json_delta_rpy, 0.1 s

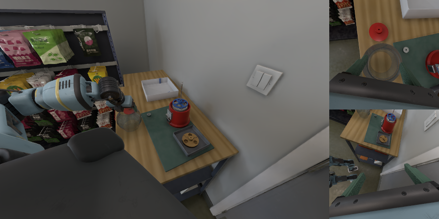R 310 -193 1215, 38 50 -78, 92 -11 38, 110. L 390 516 972, 36 28 -89, 62 -79 1, 88. Base. Head 39 40. Camera 157 54 1369, 60 48 -64, 63 -78 0

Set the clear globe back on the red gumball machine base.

{"left": {"position": {"x": 0.0, "y": 0.0, "z": 5.8}, "grip": 0.77}}
